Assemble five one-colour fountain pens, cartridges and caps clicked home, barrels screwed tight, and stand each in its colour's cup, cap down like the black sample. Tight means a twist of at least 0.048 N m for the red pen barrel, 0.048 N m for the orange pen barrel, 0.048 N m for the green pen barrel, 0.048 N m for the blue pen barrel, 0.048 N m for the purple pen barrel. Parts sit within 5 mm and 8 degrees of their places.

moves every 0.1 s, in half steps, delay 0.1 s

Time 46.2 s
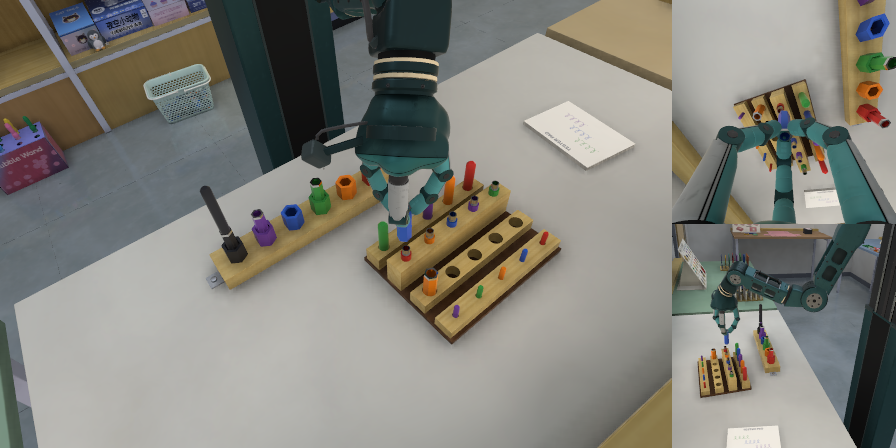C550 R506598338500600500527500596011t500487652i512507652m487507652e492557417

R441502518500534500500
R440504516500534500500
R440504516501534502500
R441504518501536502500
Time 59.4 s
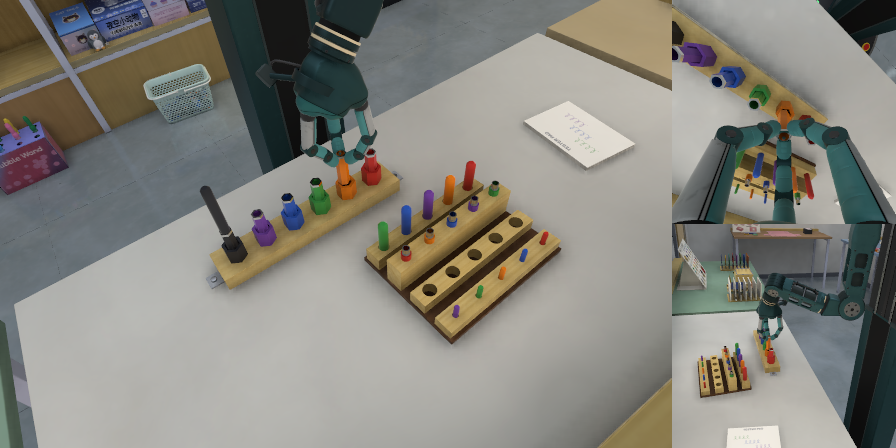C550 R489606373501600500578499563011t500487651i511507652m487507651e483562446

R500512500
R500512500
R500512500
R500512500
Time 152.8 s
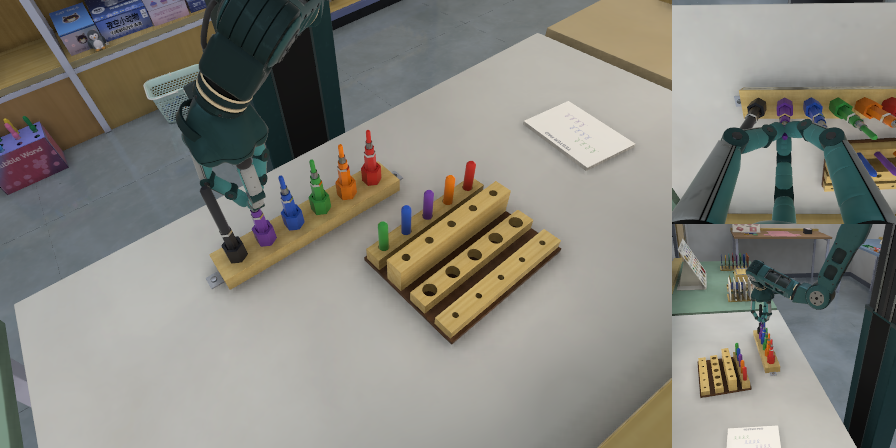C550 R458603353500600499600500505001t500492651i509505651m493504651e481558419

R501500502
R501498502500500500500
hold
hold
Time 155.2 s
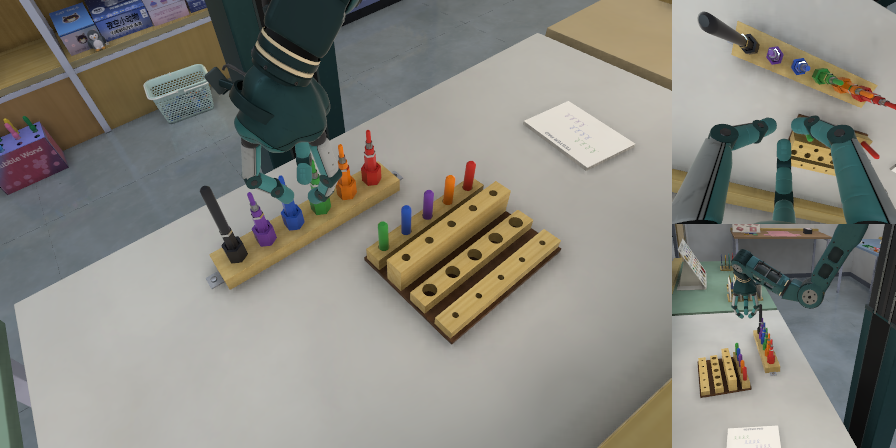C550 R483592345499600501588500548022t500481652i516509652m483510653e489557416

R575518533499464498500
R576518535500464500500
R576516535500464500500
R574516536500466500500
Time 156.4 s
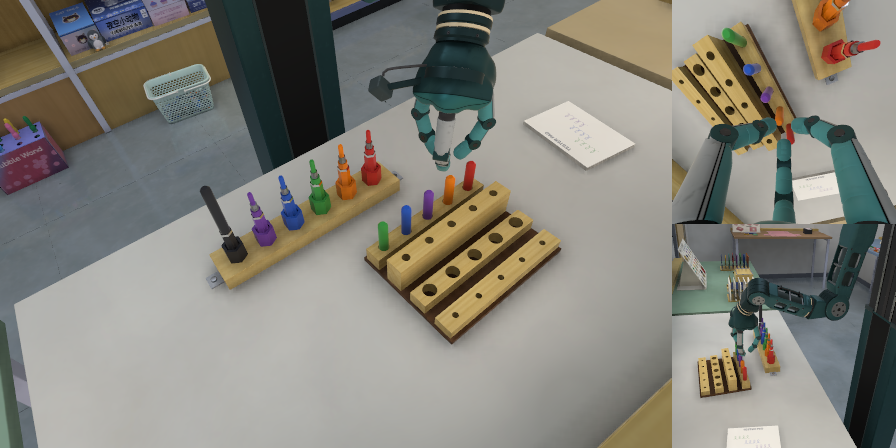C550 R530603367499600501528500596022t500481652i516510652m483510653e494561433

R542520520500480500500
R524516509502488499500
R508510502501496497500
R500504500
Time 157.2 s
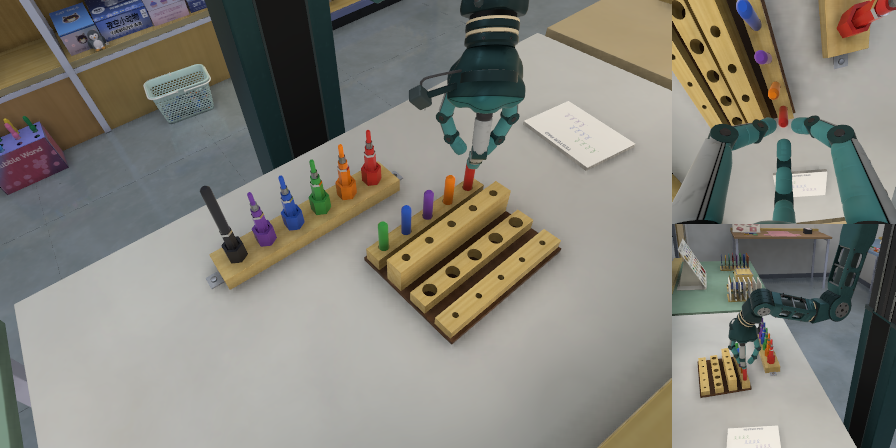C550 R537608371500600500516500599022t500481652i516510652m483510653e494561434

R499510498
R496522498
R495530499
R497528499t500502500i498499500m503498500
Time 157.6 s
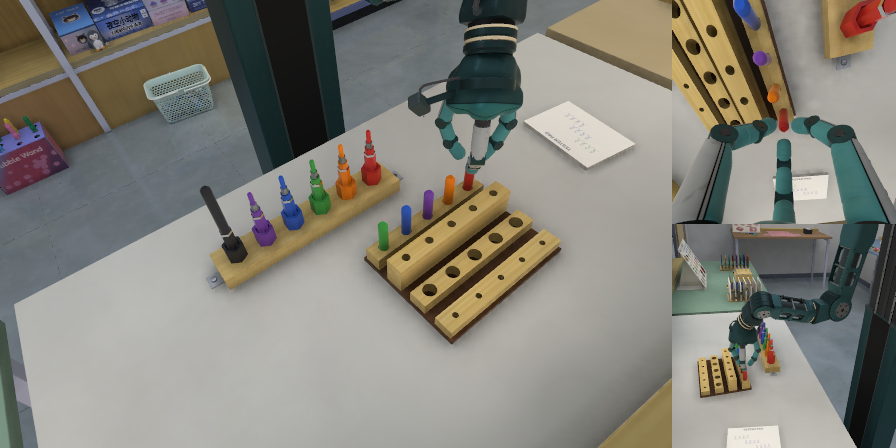C550 R537611371500600500516500599022t500481652i516510652m483510653e494561435

R500520500t500504500i496498500m505497500
R500512500t500504500
Rt500504500i496498500m505497499
Rt500504500i496498500m505497499
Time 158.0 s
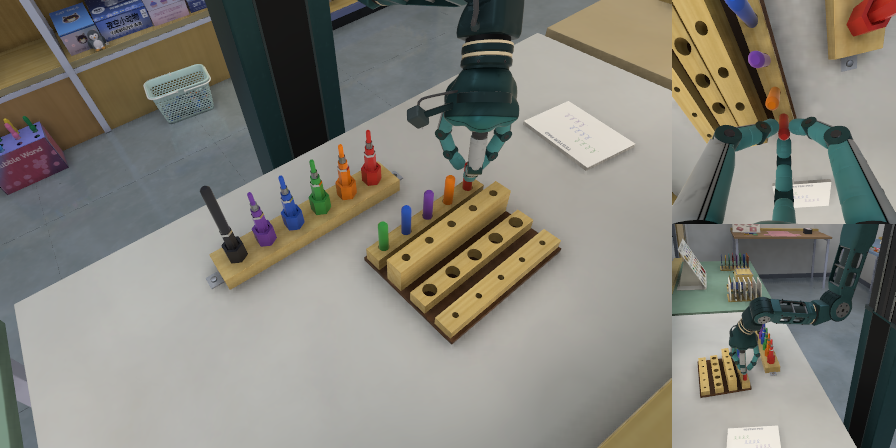C550 R537615371500600500516500599013t500485652i513508652m488507653e494561435

Rt500502500i498499500m501500500
Rt500504498i494496497m506496497
R500496500t500509495i488493492m513493492
R500472500t500512493i484491489m517490489
R497446502497500499500
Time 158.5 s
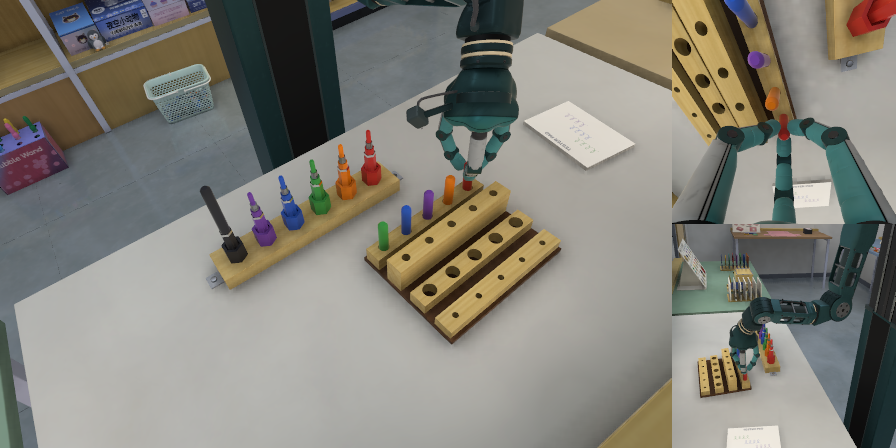C550 R536614371500600500516500599009t500487652i511507652m490506652e494561435

R474434508499496498500i485492491
R451436515500492500500
R432438518501492502500
R422442522501490502500
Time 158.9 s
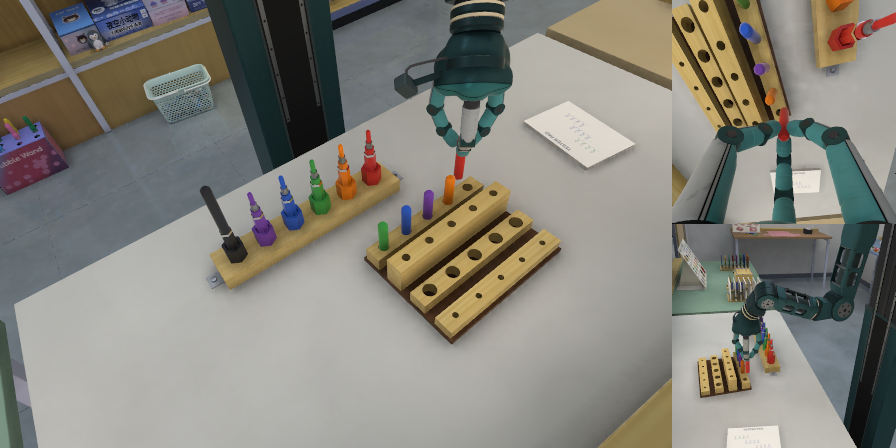C550 R530600372500600499513501599008t500487652i511506651m490506652e489562439

R419444524500488500500
R421444523500488500500
R422446522501490502500
R427452521501490502500
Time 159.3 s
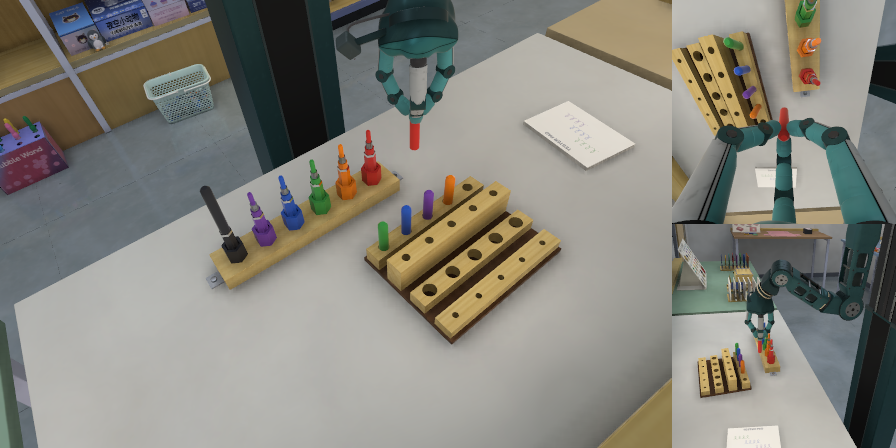C550 R513588377501600499505501600008t500487652i511506651m490506652e483562446

R438468517501492502500
R454486513501494502500
R474498508t500509495i488493493m513492492
Rt500507497i491495495m511494494
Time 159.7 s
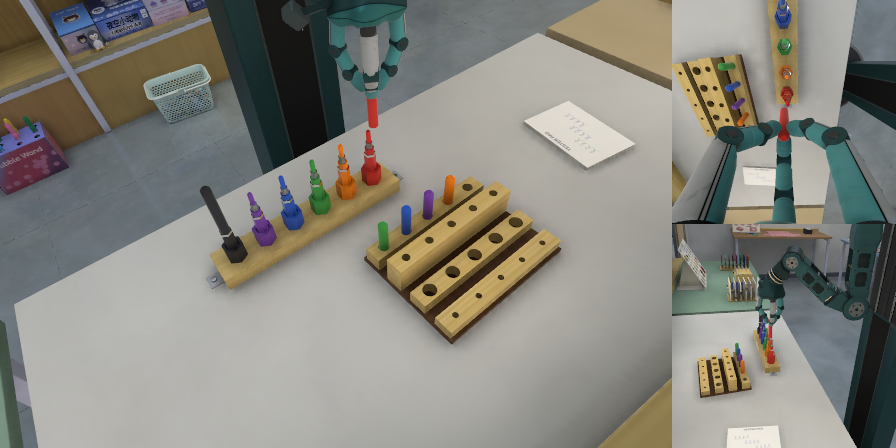C550 R501582381500600499499501600008t500487652i511506651m490506652e482562450

hold
hold
Rt500508496i490494495
hold
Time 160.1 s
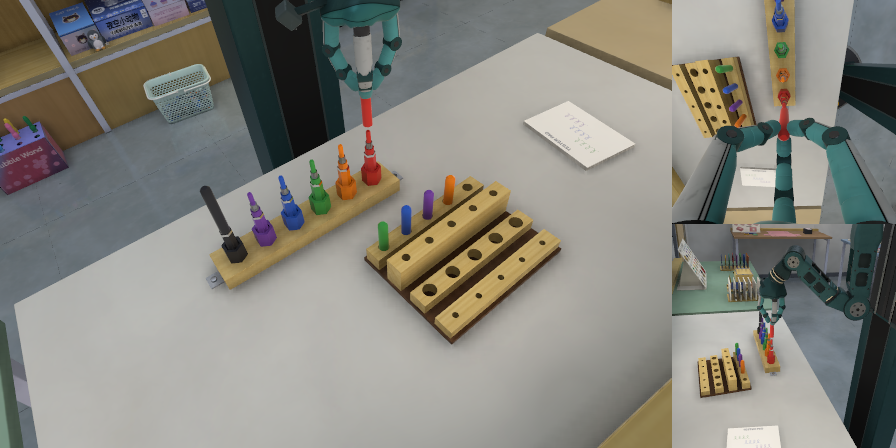C550 R500582381500600500499500600009t500487652i511507652m490506652e482562450

hold
R501506497
R501512497
R500522500
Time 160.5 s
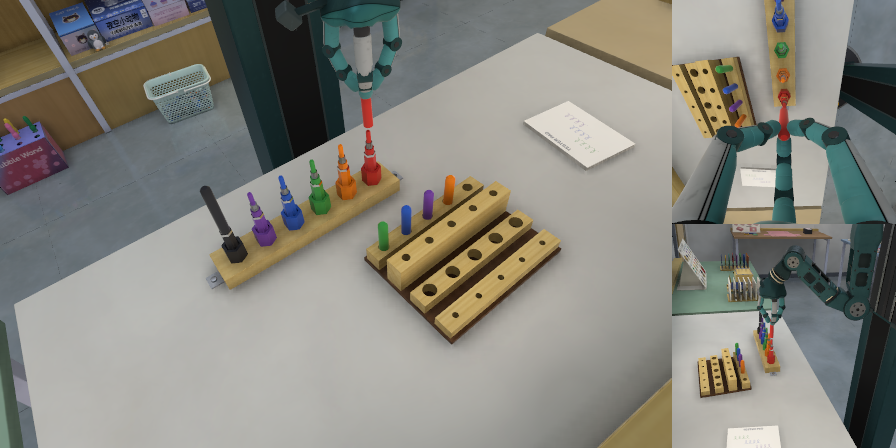C550 R500583380500600500499500600009t500487652i511507652m490506652e482562450

R500528500
R500526500
R500520500
R500516500
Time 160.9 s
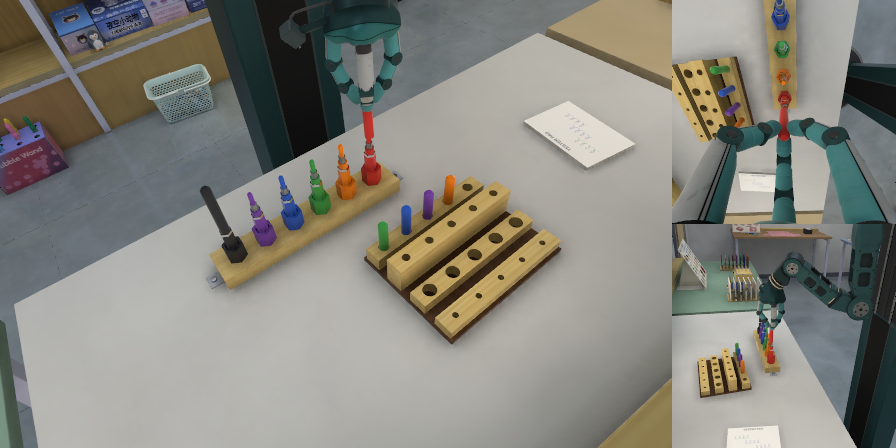C550 R500588380500600500499500600009t500487652i511507652m490506652e481562453

R500514500499502498500
R500512500499516498500
R500508500500532500500
R500508500501538502500t500509496i488493494m512492493
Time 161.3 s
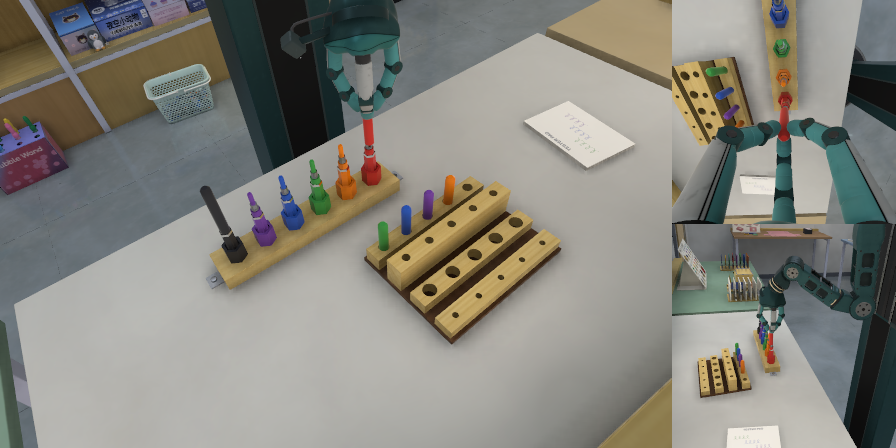C550 R500590380501600499507501600009t500487652i511507652m490506652e480562453

R500508500500540500500t500510495i487492492m514492491
R500506500502540499500t500511494i485491491m515491490
R500506500503538501500
R500506500501524502500i486492492m515491491
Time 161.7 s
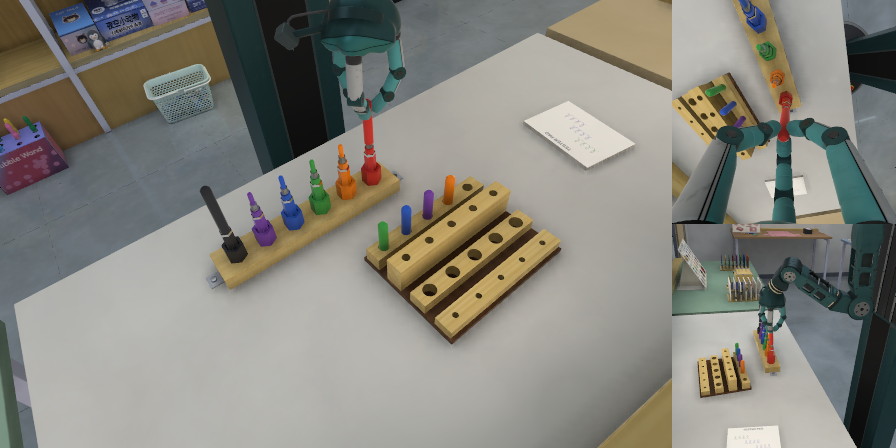C550 R500591380501600499535501594008t500487651i511506651m490506652e481562450

hold
hold
R498498501
R498492501502498499500
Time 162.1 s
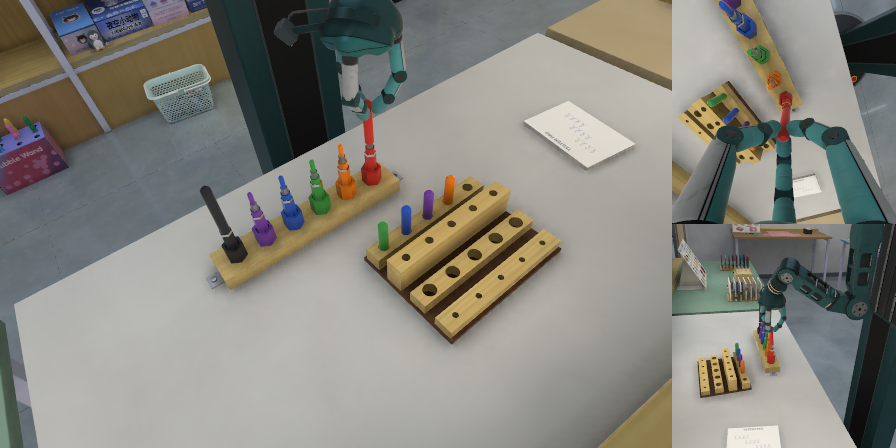C550 R500591380500600499541501591008t500487651i511506651m490506652e481562450

R500492500502486499500
R500496500500470500500t500507497i491494495m510493494
R501498502500462500500m510493494
R501498502500460500500m510493494
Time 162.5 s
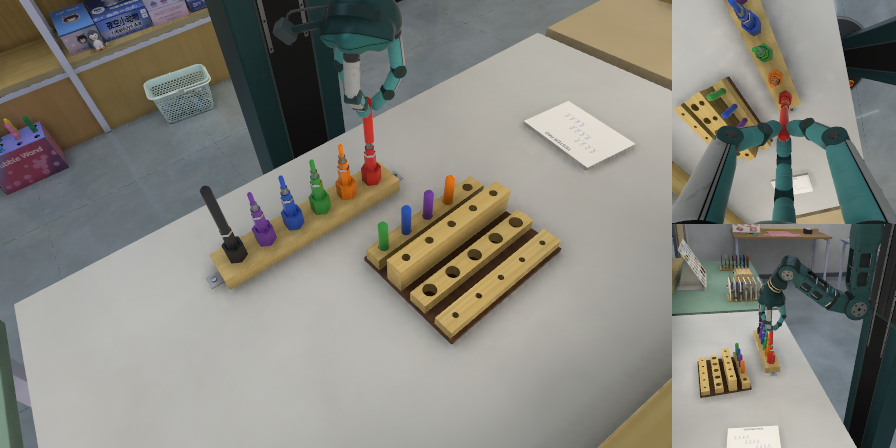C550 R500590380500600500527500596009t500487652i511506652m490506652e481562451

R500498500500460500500t500508496m510493494
R500500500500464500500
R500500500499478498500
hold
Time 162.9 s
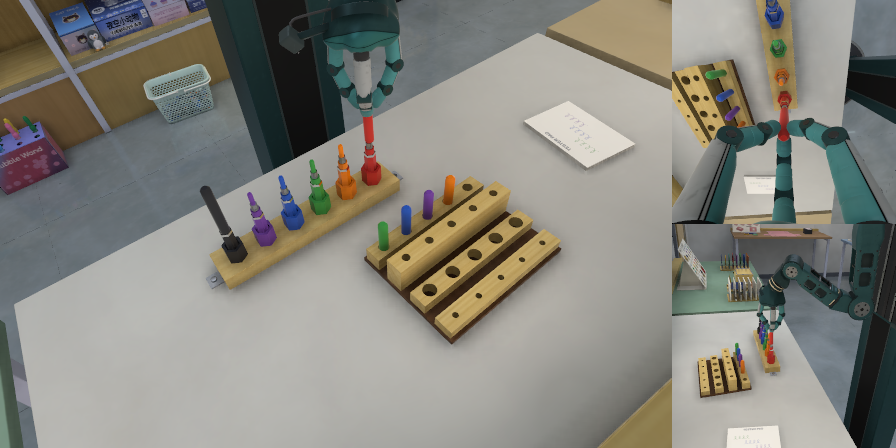C550 R500589381500600500501500600009t500487652i511506652m490506652e480562453

hold
hold
hold
R500502500501500502500
hold
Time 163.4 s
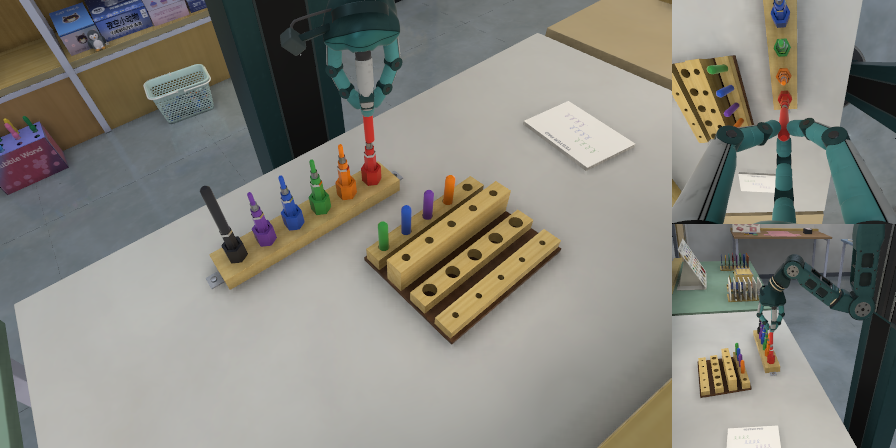C550 R500589381501600500499500600009t500487652i511506652m490506652e480562454

R502504499
R502508499500502500500
R500508500500516500500
R500508500500530500500
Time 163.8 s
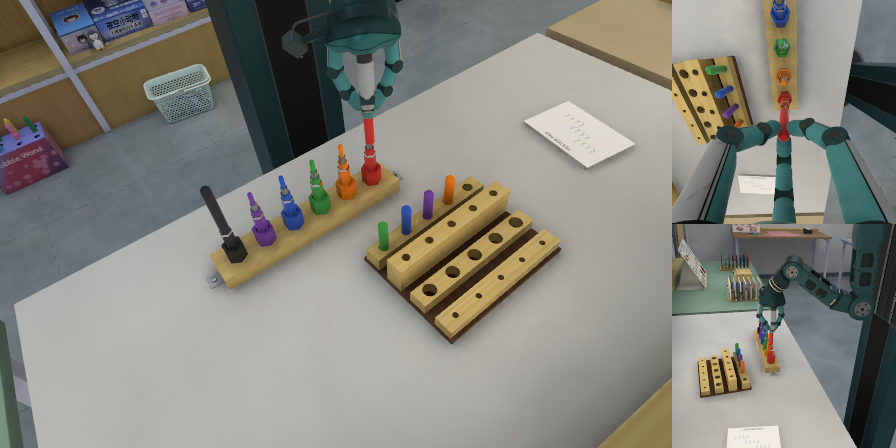C550 R501590380500600500501500600009t500487652i511506652m490506652e480562453

R500506500500538500500t500509496i489493494m512492493
R500506500500540500500t500510495i487492492m513491492
R500506500501540502500t500511494i486491491m515490491
R500506500501538502500m515490491
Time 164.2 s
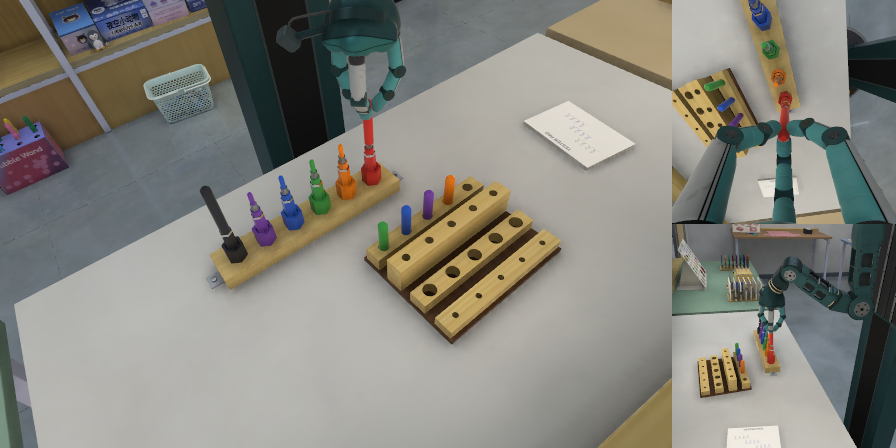C550 R501591380500600499528501596008t500487651i511506651m490506652e481562451

R500504500500524500500m515490491
R500504500500510500500m514490491
R498504501i487491492m514490491
Rm514490491
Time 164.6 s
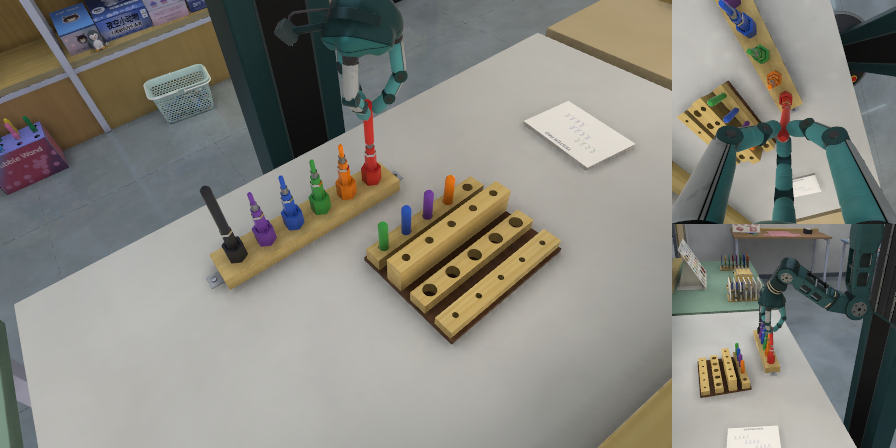C550 R501591380500600499542501591008t500487651i511506651m490506652e481562450

Rm514490491
R501498502m514490491
R501492502502498499500m514490491
R500492500502484499500i487491492m514490491
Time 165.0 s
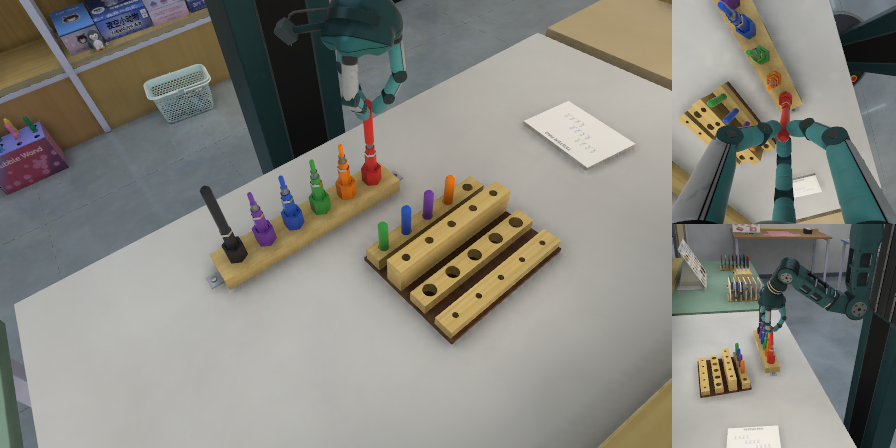C550 R501590380500600499542501591008t500487651i511506651m490506652e481562449

R499494498500468500500t500508496i491494495m510493494
R498498501500462500500i491494495m510493494
R499500503500460500500i491494495m510493494
R500498500500460500500i491494495m510492494
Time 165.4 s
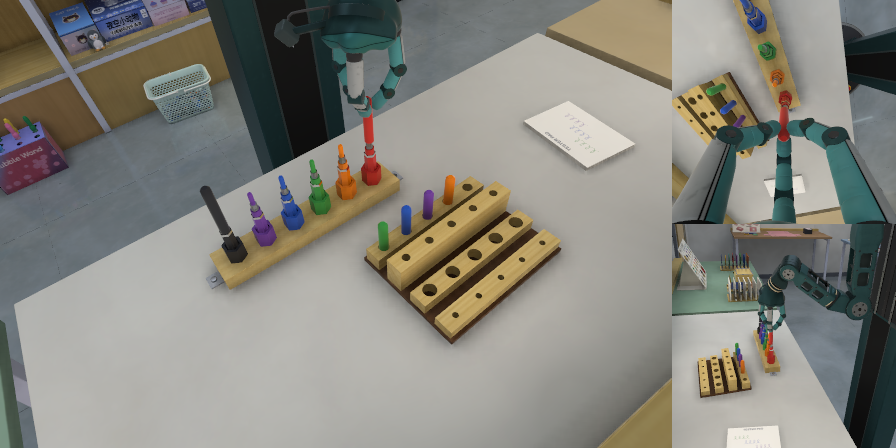C550 R500589380500600500520500598009t500487651i511507652m490506652e481562452

R500498500498464501500i491494495m510492494
R500500500498478501500i491494495m510492494
Ri491494495m510492494
Ri491494495m510492494
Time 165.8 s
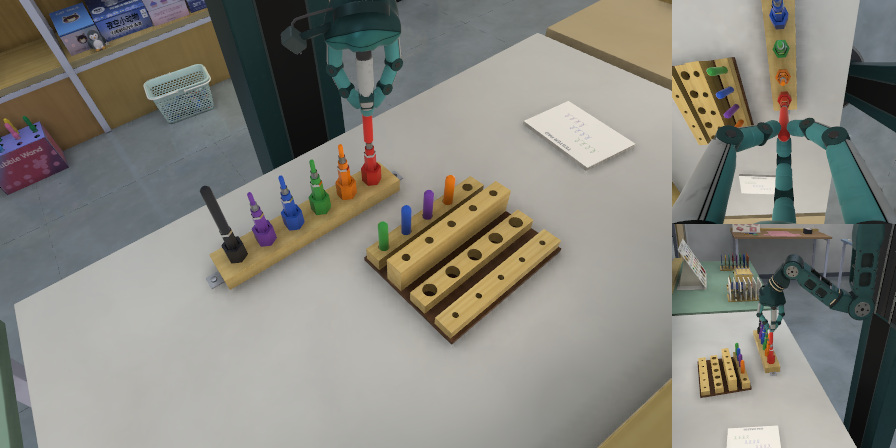C550 R500589380499600500499500600009t500487651i511507652m490506652e480562453

Rt500508497i491494495m510492494
Ri491494495m510492494
Ri491494495m510492494
Rt500508496i491494495m510492494
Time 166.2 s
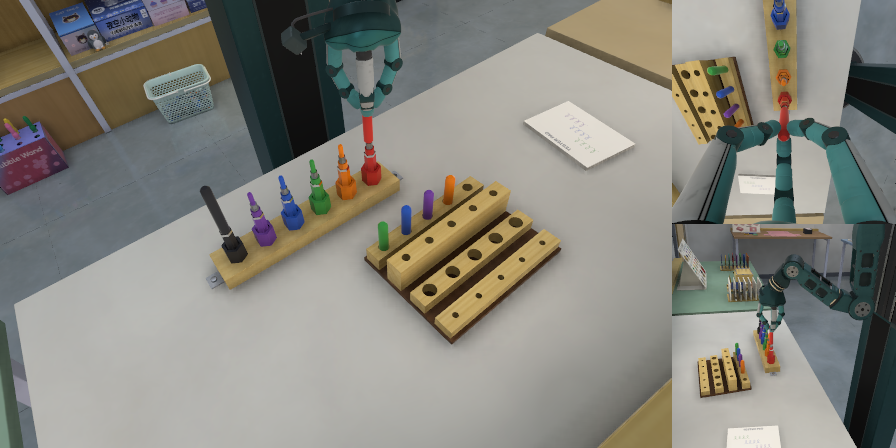C550 R500589380500600499500501600009t500487652i511507652m490506652e480562453

Ri491494495m510492494
Ri491494495m510492494
R500500500502500499500i491493495m510492494
R500502500i491493495m510492494
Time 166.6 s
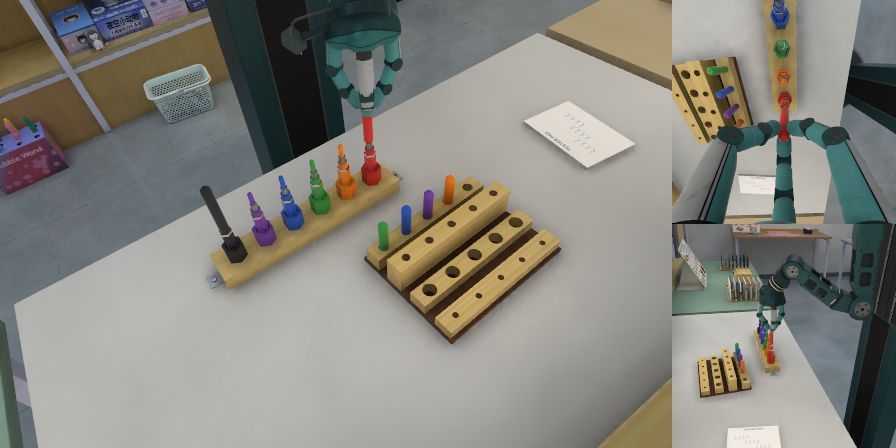C550 R500589380500600500500500600009t500487652i511507652m490506652e480562453

R500506500i491493495m510492494
R500508500500502500500i491493495m510492494
R500508500500516500500i491493495m510492494
R498508501500530500500i491493495m510492494
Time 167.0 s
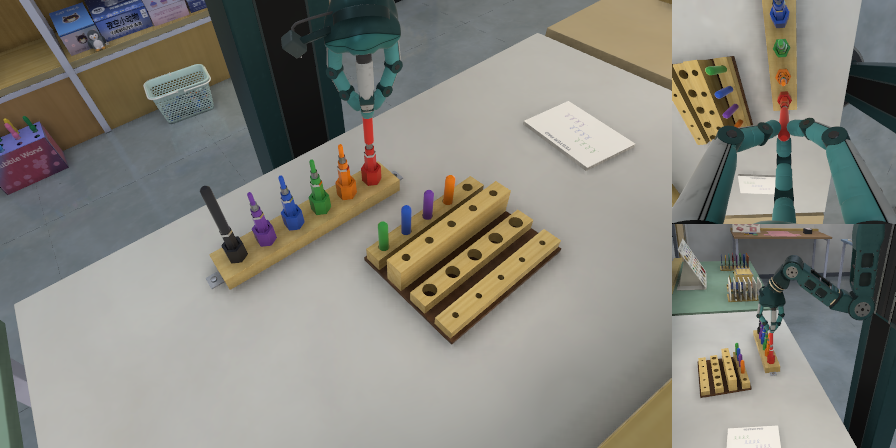C550 R500590380500600500501500600009t500487652i511507652m490506652e480562453

R500506500500538500500i490493494m510492494
R500502500500540500500i490493494m510492494
R500500500500540500500i491493494m510492494
R500500500500536500500i491493495m510492494
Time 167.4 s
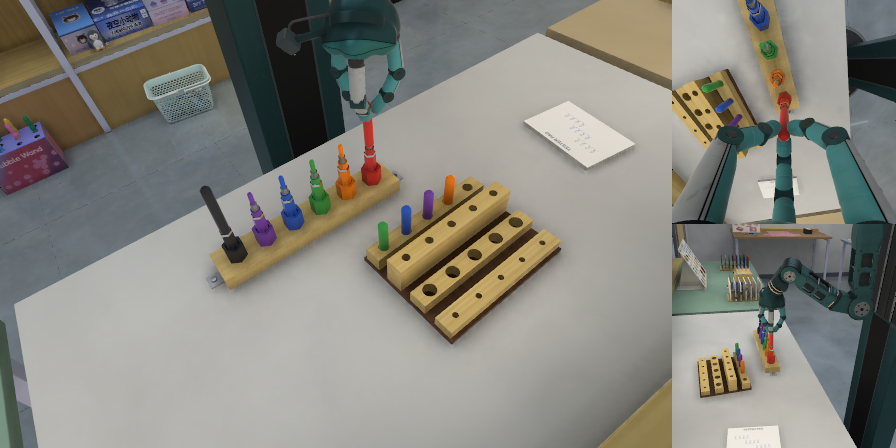C550 R500591381500600500529500596009t500487652i511507652m490506652e481562451

R500498500500522500500i491493495m510492494
Ri491493495m510492494
R500500500i491493495m510492494
R500500500501500502500i491493495m510492494
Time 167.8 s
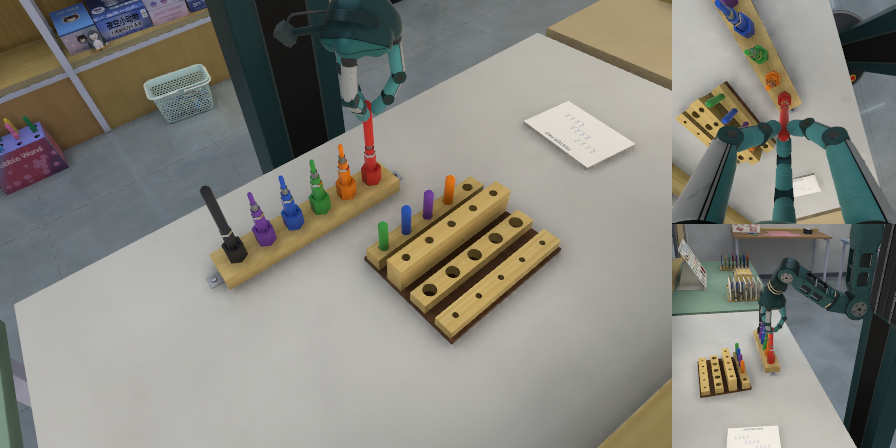C550 R500591380501600500541500591009t500487652i511507652m490506652e481562450

Ri491493495m510492494
Ri491493494m510492494
R500502500t500509496i490493494m511492494
R500504500t500509495i489492493m511491493
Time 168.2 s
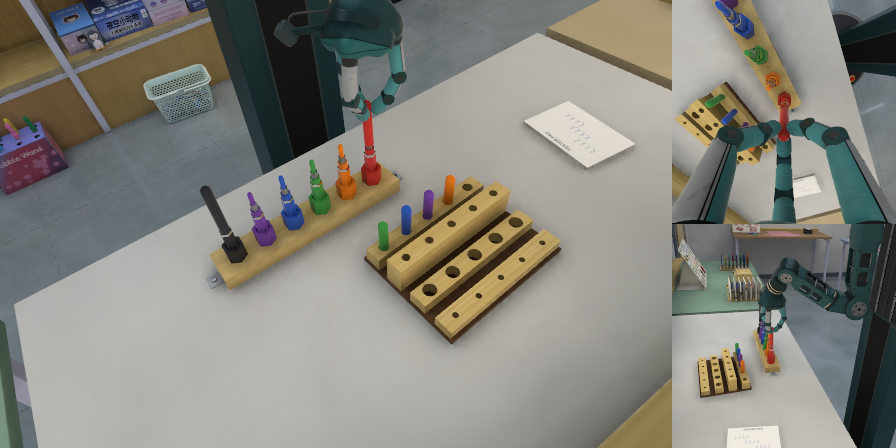C550 R500591380500600500542500591009t500487652i511507652m490506652e481562450

R498506501500502500500i489492493m512491492
R498506501500516500500i489492493m512491492
R500506500500534500500i489492493m512491492
R502504499500564500500i489492494m511491493
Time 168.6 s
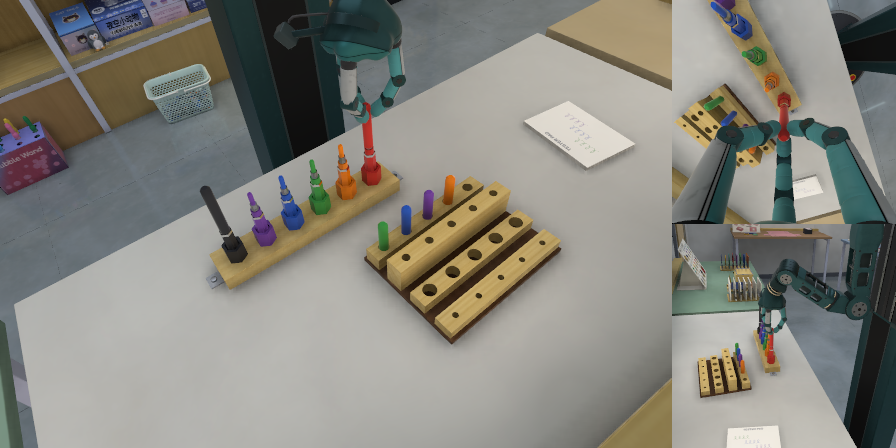C550 R500592381500600500549500587009t500487651i511507652m490506652e482562449

R500502500500586500500t500507497i492494496m508493495
R500498500500566500500t500502499i497498499m503498499
R500494500500530500500t500499500i501500500m499500500
Rt500499500
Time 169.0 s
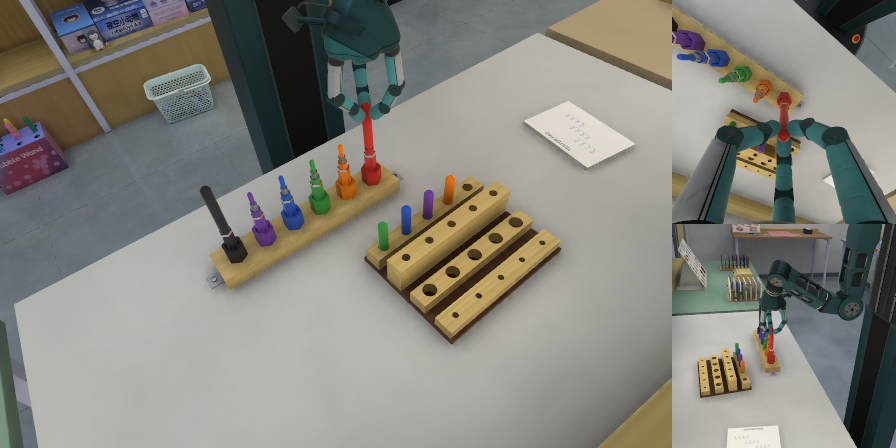C550 R500592381501600500583500556010t500486652i512507652m489506653e485562443

R500498500501494502500t500498499i501501499m499501499
R500498500501460502500i502501499m498501499
R500500500500426500500t500497500i503501500m498501500
R498500501500408500500t500498500m498501500
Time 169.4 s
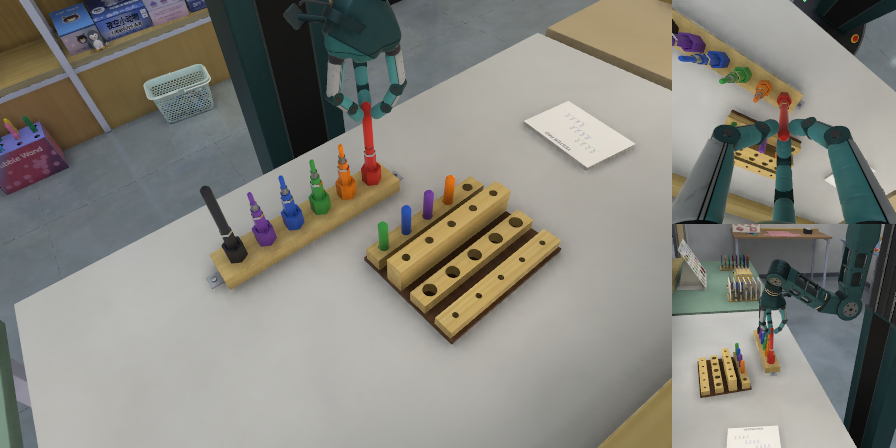C550 R500592381500600500571500570015t500484651i514508651m487507652e483562446

R499500503499404498500t500499501m497502501
R500500500499404498500t500499501i501501500
R500500500499410498500t500500501i499499500m502499500
R500498500497440499500t500504501i497498501m504498500
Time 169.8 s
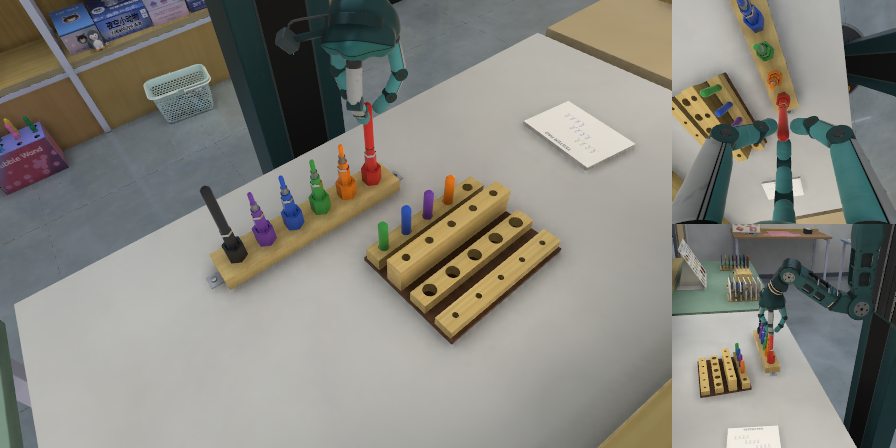C550 R500592381500600501510499600019t500482652i516509652m485509653e480562454

R500498500497474499500
R500500500t500502499i498499499m502499499
R499500498500506500500t500506497i492495496m508495496
R500502500502540499500t500509495i488493493m513493493
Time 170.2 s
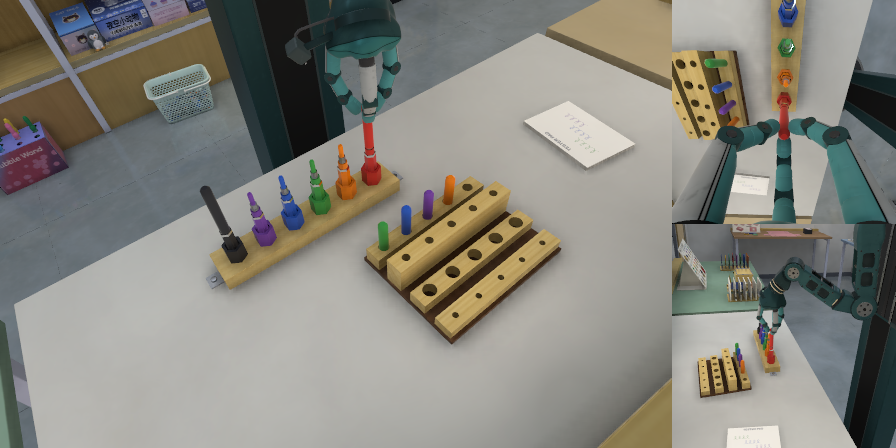C550 R500592381500600500491500600012t500485652i513507652m488507652e480562455

R500500500502574499500t500511495i487493493m513492493
R500500500500592500500t500512495i486492492m515491492
R502500499499598503500
R502500499501598502500t500510495i487492492m514492492
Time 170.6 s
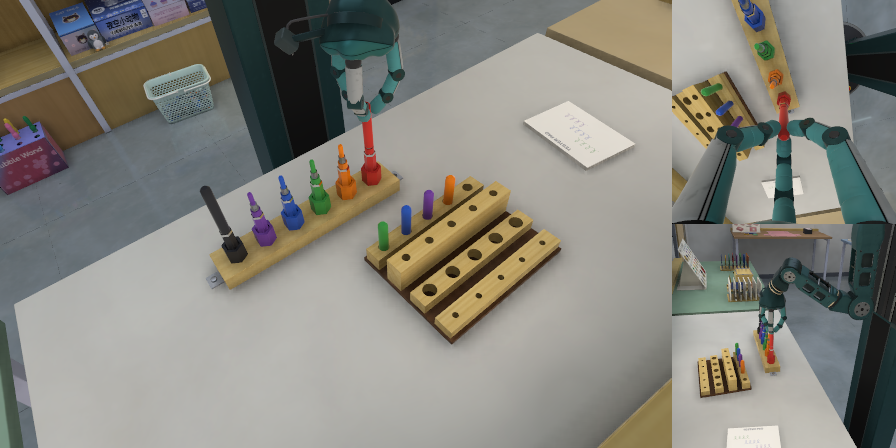C550 R500592381501600500543500590009t500487652i511507652m490506652e481562449

R500500500500590500500t500507496i491494495m510494494
R500500500500560500500t500502498i497498498m503498498
R500500500501526502500t500499500i501500500m499500500
Rt500499500i501501500m499501500
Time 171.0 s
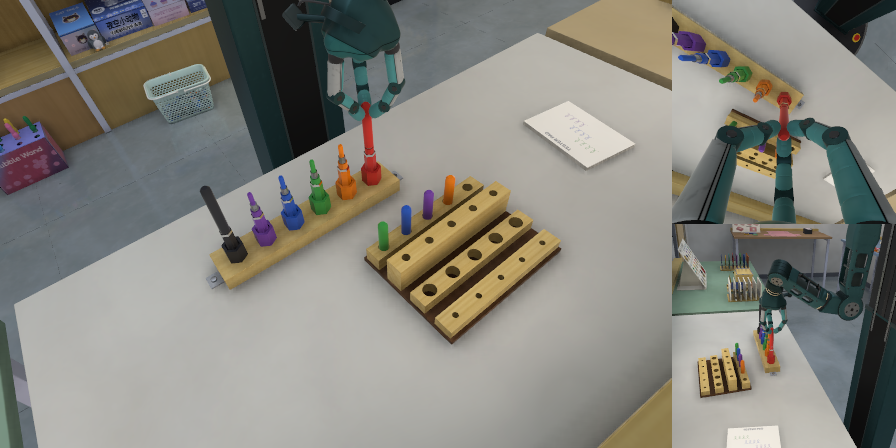C550 R500592381500600499583500556010t500486652i512507652m489506652e485562442

R500500500502494499500t500499500i501501500m499501500
R500500500502460499500t500498500i502501500m498501500
R500500500500424500500t500497500i503502500m497502500
R500500500500408500500i502501500
